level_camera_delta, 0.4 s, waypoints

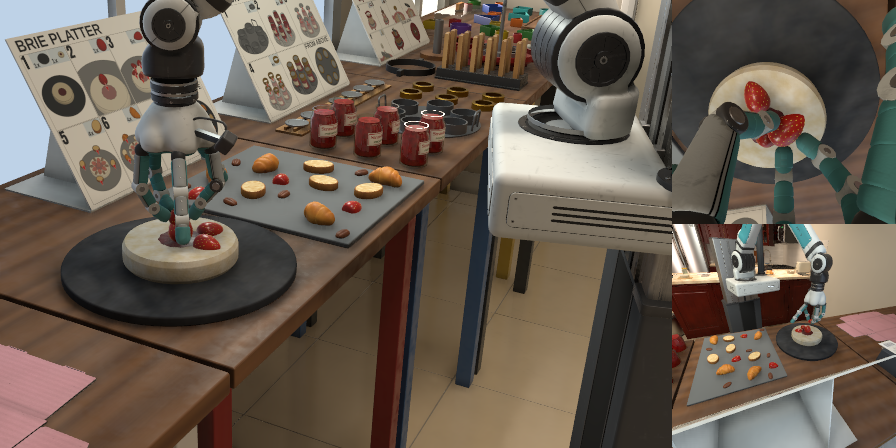R -192 443 1045, 0 100 1, -100 0 10, 24, tips 0 -20 146, 106 -34 134, 12 16 147, -12 16 146, -107 -35 135. Camera 1413, 2 40 92, 100 -4 0

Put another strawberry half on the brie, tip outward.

R497503493499494500498t500502500i500500500m499498499r500500500l500500500
